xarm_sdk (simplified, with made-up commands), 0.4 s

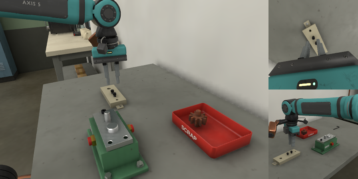R 529 -72 86, 0 0 -100, -91 41 0, 23. Camera 279 -635 323, 47 78 -42, 84 -54 -7
arm.set_servo_cartesian([529.3, -72.1, 85.8, -180.0, 0.0, -114.2])
arm.set_gripper_position(179)

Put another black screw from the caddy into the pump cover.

arm.set_servo_cartesian([530.7, -70.0, 65.8, -180.0, 0.0, -100.2])
